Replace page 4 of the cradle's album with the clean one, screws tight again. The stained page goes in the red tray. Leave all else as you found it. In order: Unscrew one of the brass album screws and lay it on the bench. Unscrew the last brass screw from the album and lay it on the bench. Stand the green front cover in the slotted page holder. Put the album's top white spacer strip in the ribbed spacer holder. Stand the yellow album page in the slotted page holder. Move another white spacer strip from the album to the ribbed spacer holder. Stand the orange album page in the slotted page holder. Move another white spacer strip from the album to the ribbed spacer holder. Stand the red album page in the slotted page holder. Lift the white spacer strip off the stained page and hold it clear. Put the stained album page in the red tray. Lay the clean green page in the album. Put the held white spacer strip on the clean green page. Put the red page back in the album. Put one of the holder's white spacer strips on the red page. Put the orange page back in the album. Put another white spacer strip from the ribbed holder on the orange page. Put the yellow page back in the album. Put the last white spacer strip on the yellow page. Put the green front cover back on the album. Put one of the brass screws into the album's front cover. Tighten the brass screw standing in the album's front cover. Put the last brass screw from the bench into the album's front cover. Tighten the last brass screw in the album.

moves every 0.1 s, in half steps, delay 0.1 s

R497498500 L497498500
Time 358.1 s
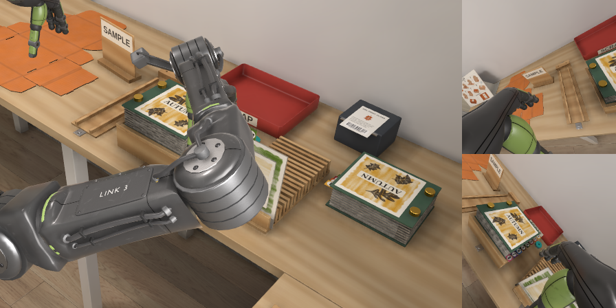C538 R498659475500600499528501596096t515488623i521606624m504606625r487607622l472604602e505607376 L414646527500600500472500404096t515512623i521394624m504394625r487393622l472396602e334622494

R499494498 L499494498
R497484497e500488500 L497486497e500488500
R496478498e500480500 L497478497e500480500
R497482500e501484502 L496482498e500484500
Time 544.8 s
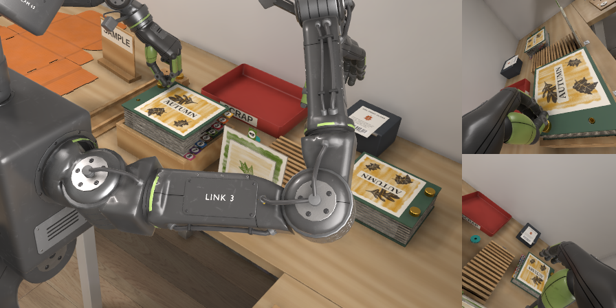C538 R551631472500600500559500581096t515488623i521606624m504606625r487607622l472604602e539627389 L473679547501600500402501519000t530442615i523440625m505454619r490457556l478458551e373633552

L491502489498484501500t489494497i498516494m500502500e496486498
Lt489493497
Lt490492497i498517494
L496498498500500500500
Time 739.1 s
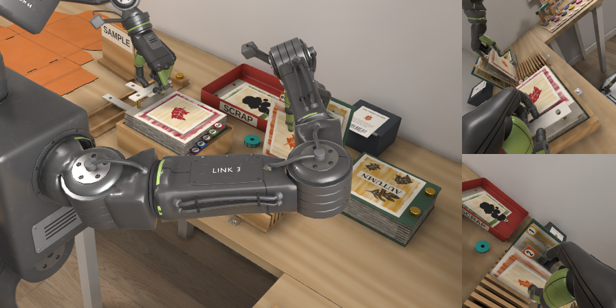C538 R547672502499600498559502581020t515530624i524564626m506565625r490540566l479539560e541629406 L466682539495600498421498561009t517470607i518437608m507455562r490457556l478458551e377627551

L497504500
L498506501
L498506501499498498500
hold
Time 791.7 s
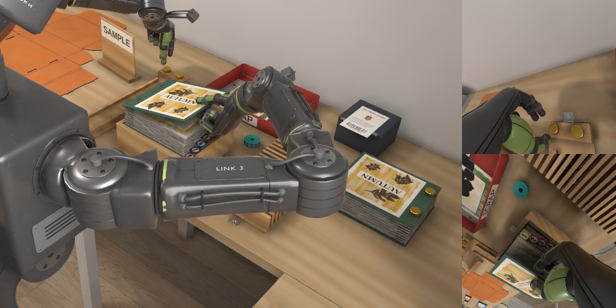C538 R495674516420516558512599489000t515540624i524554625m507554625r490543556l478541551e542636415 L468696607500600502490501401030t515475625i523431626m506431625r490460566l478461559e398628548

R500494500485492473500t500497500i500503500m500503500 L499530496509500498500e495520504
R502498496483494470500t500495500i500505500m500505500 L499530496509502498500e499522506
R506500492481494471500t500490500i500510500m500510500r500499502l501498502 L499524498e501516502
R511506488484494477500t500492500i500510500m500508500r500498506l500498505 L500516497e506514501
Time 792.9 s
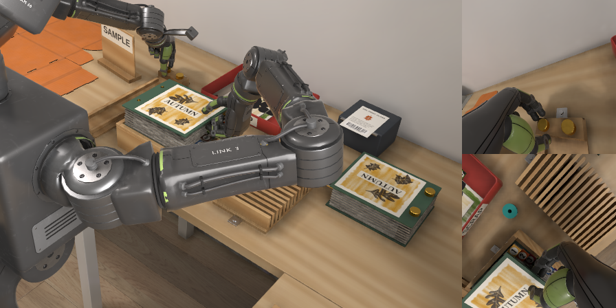C538 R502681512425547547540588474021t515529624i524564625m506565625r490540565l478539559e540629421 L469704606501600507489507401030t515475625i523431626m506431625r490460566l478461559e398632549

R513480487r500501501l501500501e500488484
R514460483
R516446482
R515436480
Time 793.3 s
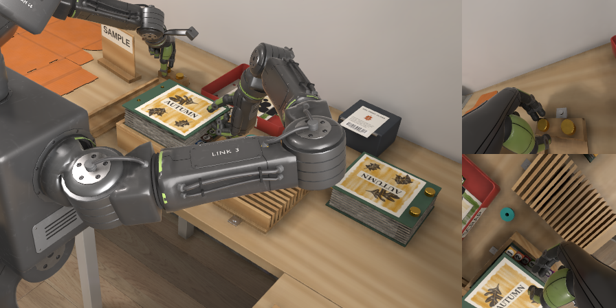C538 R505674509425547547540588474021t515529624i524564625m506565625r490540566l479539560e540626417 L469704606501600507489507401030t515475625i523431626m506431625r490460566l478461559e398632549

R511432475
R506424464
R503422453501498502500
R501432457
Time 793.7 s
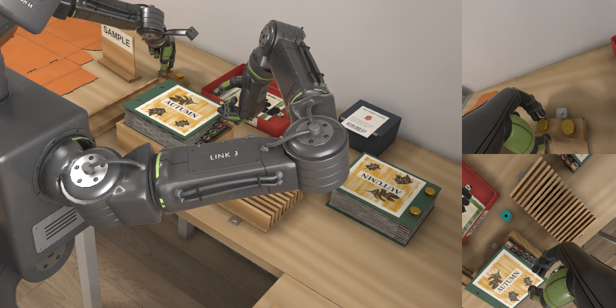C538 R507657501425547547540588475021t515529624i524564625m506565625r490540566l479539560e540622409 L469704606501600507489507401030t515475625i523431626m506431625r490460566l478461559e398632549

R500452469
R497474484
hold
hold
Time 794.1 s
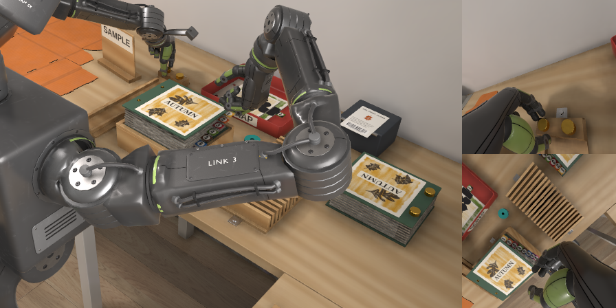C538 R507652498425547546540588475021t515529624i524564625m506565625r490540566l479539560e539621406 L469704606501600507489507401030t515475625i523431626m506431625r490460566l478461559e398632549

hold
R499498498 Lt500494500i500506500m500505500
Re499494498 L499498498
L499498498t500494500i500506500m500505500
Lt500495500i500505500m500505500
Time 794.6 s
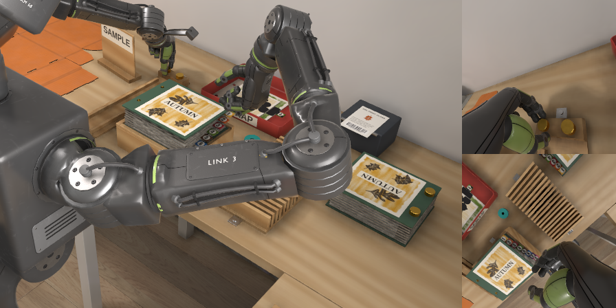C538 R507652498425547546540588475021t515529624i524564625m506565625r490540566l479539560e539620406 L469704606501600507489507401020t515471625i524436626m506435625r490460566l478461559e398632549

Lt501499500i500501500m501500500
Lt501494498i500504499m500502499r500500499
Lt501489496i499505498m500503498r500500497l501500498
Lt502486496i499507498m499505498
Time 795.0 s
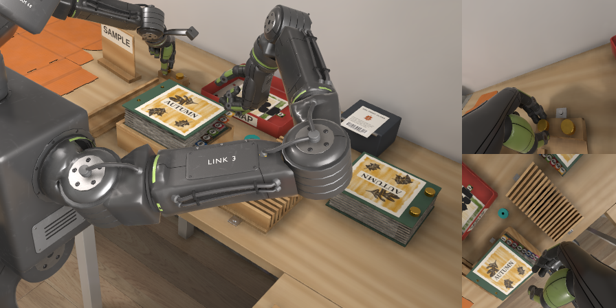C538 R507652498425547546540588475021t515529624i524564625m506565625r490540566l479539560e539620406 L469704606501600507489507401016t515468624i524438626m506438624r490460565l479461559e398632549

Lt501488497r500500497l501499497
Li499507498r500500497
L497498500r500500497l501500498
L497496500t502489497r500500497l500500498
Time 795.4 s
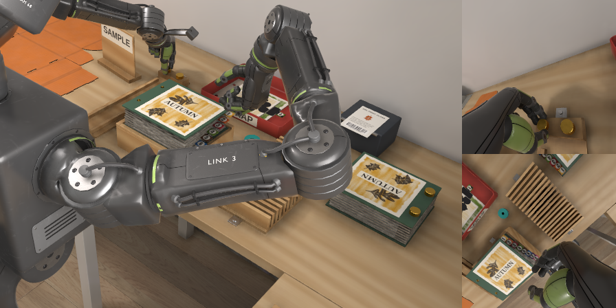C538 R507652498425547546540588475021t515529624i524564625m506565625r490540566l479539560e539620406 L469704606501600507489507401014t514467624i524438626m506439624r490460561l479460556e398632549

L497494500r500500497l500500498
L497492500
L499492498r500499497l500499498
hold
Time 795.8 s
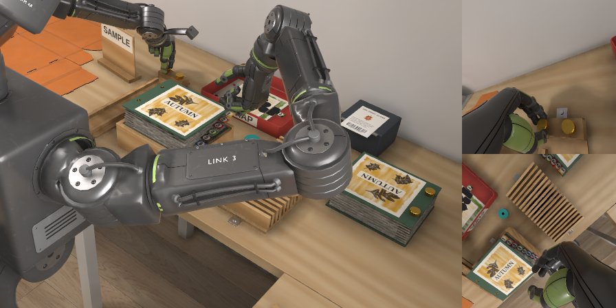C538 R507652498425547546540588475021t515529624i524564625m506565625r490540566l479539560e539620406 L469703606501600507489507401014t514467624i524438626m506439624r490460559l479460553e398631549

hold
Lr499499499l500499498
L497496500
L497492500
L497486500i499508497r500498499
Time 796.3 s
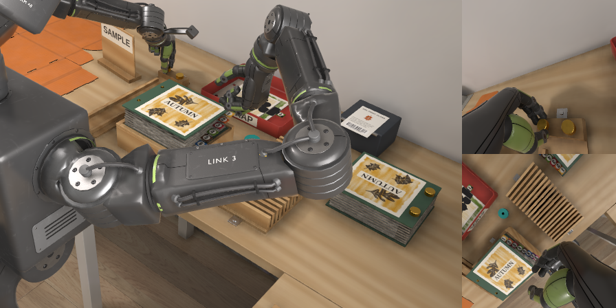C538 R507652498425547546540588475021t515529624i524564625m506565625r490540566l479539560e539620406 L469703606501600507489507401014t514467624i524438626m506439624r490458557l478459551e398631549

L499472498
L497458497500498500500
L495444491500494500500
L495432481497490500500
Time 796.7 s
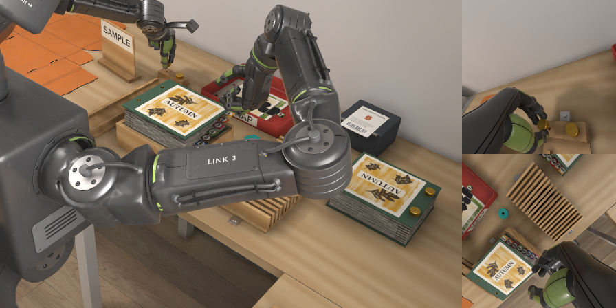C538 R507652498425547546540588475021t515529624i524564625m506565625r490540566l479539560e539620406 L469696606501600507490507401014t514467624i524439625m506439624r490457556l478458551e397627548

L490426466494482499500e499454490
L487424453494474499500
L489430437493464501500
L491442424493456501500
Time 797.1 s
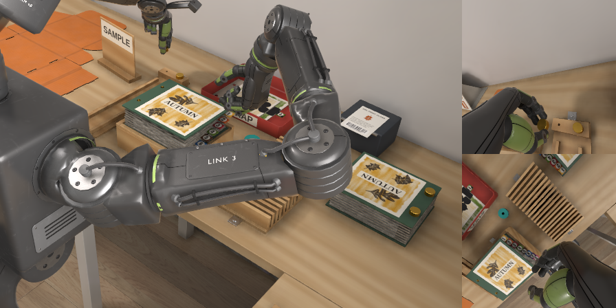C538 R507652498425547546540588475021t515529624i524564625m506565625r490540566l479539560e539620406 L467679596500600503510503401014t514467624i524439625m506439624r490457556l478458551e396617546

L499456415494452499500
L504466408496448501500e544472471
L509478401496444501500e556476467
L511484397498442501500
